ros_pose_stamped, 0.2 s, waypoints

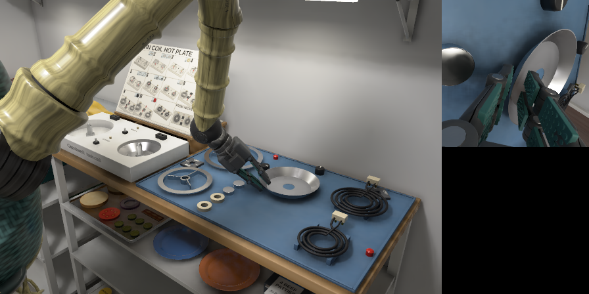R 688 -350 898, 48 -48 -73, 52 -51 68, 18. Base. Camera -146 -884 1444, 71 58 -41, 63 -77 0
pose: {position: {x: 0.6884, y: -0.3499, z: 0.8979}, orientation: {x: 0.859, y: 0.357, z: 0.141, w: 0.340}}
gripper: {position: 0.0177}
base: {forward: 0.0000, left: 0.0000, turn_left: 0.000}

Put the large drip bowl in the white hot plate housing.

pose: {position: {x: 0.6883, y: -0.3499, z: 0.8979}, orientation: {x: 0.859, y: 0.357, z: 0.141, w: 0.340}}
gripper: {position: 0.0000}
base: {forward: 0.0001, left: 0.0000, turn_left: 0.000}
